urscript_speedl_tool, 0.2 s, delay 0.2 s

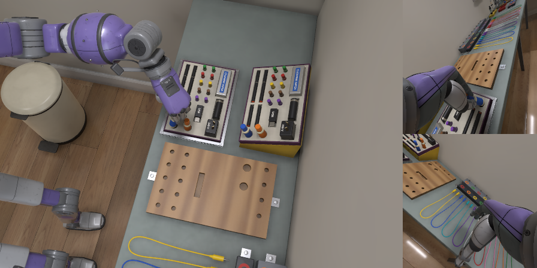R -215 785 -58, -10 99 0, 99 10 -7, 96, tips 15 -12 123, 21 106 124, 4 106 125, -13 107 122. L -82 862 397, 3 100 -3, -59 4 81, 3, tips 15 -33 124, 16 -57 126, 7 -45 64, -10 -43 57. Base. Camera 914, -1 93 37, 100 2 0

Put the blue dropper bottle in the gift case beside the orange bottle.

speedl(in_tool([0.000, 0.000, 0.000, 0.00, 0.00, 0.00]), a=5) # right
rq_move(0) # right
set_thumb([0.000, 0.000, 0.000]) # right
set_index([0.000, 0.000, 0.000]) # right
set_middle([0.000, 0.000, 0.000]) # right
set_ring([0.000, 0.000, 0.000]) # right
speedl(in_tool([0.031, 0.000, 0.005, -0.02, -0.70, 0.04]), a=5) # left
rq_move(255) # left
set_thumb([0.000, 0.000, 0.000]) # left
set_index([-0.001, 0.006, -0.005]) # left
set_middle([0.000, 0.000, 0.000]) # left
set_ring([0.000, 0.000, 0.000]) # left
set_base([0.000, 0.000, 0.00])
